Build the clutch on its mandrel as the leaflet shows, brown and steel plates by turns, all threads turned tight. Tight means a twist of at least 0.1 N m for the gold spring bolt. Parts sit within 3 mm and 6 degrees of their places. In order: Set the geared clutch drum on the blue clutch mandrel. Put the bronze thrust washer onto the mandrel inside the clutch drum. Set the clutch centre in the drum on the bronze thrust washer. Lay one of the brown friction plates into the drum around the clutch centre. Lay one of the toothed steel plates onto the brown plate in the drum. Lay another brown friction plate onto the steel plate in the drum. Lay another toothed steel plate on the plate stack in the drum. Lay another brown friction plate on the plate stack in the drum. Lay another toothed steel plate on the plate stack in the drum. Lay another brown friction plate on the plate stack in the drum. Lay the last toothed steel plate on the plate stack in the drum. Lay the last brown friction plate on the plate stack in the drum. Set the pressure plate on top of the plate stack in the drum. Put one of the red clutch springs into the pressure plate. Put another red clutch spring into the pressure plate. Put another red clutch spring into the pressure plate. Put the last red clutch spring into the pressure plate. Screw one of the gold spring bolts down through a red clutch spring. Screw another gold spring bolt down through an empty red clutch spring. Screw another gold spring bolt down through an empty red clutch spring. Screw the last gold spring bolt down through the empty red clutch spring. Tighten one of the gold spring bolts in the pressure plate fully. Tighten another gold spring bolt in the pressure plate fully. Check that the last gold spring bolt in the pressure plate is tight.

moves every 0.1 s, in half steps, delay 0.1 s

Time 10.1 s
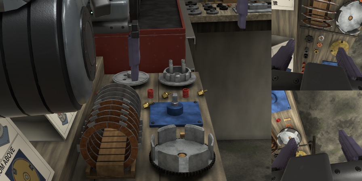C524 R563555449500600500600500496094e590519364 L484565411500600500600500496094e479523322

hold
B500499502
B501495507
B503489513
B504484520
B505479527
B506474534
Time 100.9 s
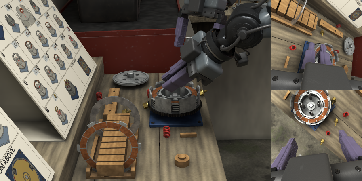C524 R533582495477594475426500568094e632524513 L512587457435568534499454589012e627524404

L467494478466506488500
L465492477466506488500
L462490474466508488500
L458490473468508488503
L457500477474506490500
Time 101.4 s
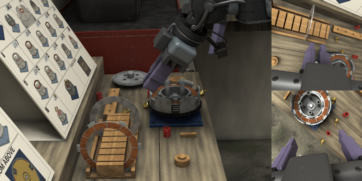C524 R533582495477594475426500568094e632524513 L502585450445582514502484599012e611525403

L459508482479504494500
L476508489488502497500
hold
hold
hold
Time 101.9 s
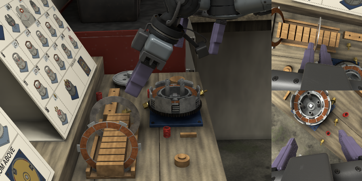C524 R533582495477594475426500568094e632524513 L494586446450587502505500600015e599523402

hold
hold
L491512502
L483524501
L481528501
L485528502
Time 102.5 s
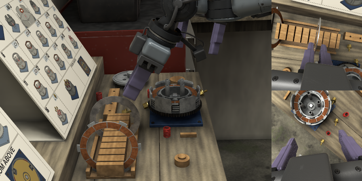C524 R533582495477594475426500568094e632524513 L492589446450587502504500600015e597523404

L491516502
L498504499
hold
L500500500500500500485
L500500500
hold
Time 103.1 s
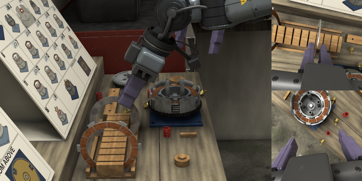C524 R533582495477594475426500568094e632524513 L490592446450587502505500600015e595522405

hold
hold
hold
L502494499
L507462498
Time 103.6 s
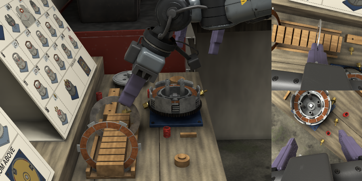C524 R533582495477594475426500568094e632524513 L490592446450587502505500600001e595522405

L517430499
L536420498
L554426499502498501500
L565440498504498501500
L566454501508496502500
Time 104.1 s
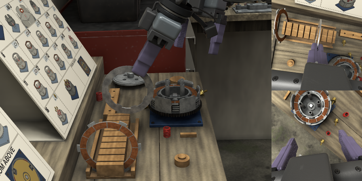C524 R533582495477594475426500568094e631524513 L499574446450586503504499600001e601524398

L557472506516492503500
L544486513522490504500
L532498518527488506500
L524506518531486507500e581496536
L522510517533486508500
